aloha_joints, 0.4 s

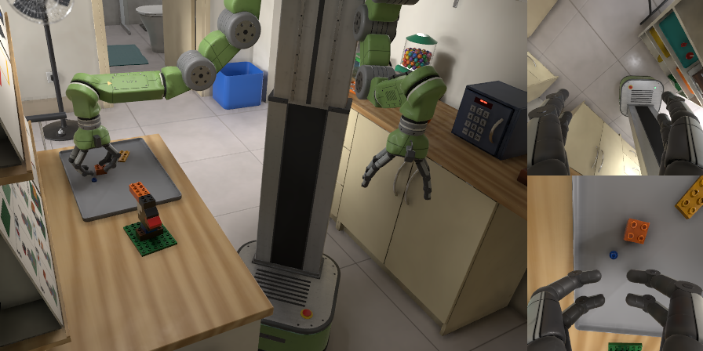R joints 51 4 31 56 144 111 -51, 356 -542 56, 0 1 -100, -80 59 1, 31, tips 19 -24 131, 18 22 130, -18 22 131, -18 -22 131. L joints 19 -38 63 91 66 -155 137, 354 291 205, 0 0 -100, 0 -100 0, 126, tips 18 74 147, 18 -74 147, -18 -74 147, -18 74 147. Torso joints 841. Base. Camera 1341 169 781, -83 -18 -53, -25 96 7
[0.335, -0.671, 1.095, 1.592, 1.157, -2.708, 2.392, 1.00, 0.018, 0.074, 0.147, 0.018, -0.074, 0.147, -0.018, -0.074, 0.147, -0.018, 0.074, 0.147, 0.897, 0.069, 0.536, 0.972, 2.518, 1.929, -0.885, 0.24, 0.019, -0.024, 0.131, 0.018, 0.022, 0.130, -0.018, 0.022, 0.131, -0.018, -0.022, 0.131, 0.841, 0.000, 0.000, 0.000]

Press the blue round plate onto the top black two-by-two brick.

[0.335, -0.671, 1.095, 1.593, 1.156, -2.708, 2.392, 1.00, 0.018, 0.074, 0.147, 0.018, -0.074, 0.147, -0.018, -0.074, 0.147, -0.018, 0.074, 0.147, 0.924, 0.132, 0.446, 0.911, 2.578, 1.797, -0.848, 0.24, 0.019, -0.023, 0.131, 0.018, 0.023, 0.130, -0.018, 0.023, 0.131, -0.018, -0.023, 0.131, 0.841, 0.000, 0.000, 0.000]
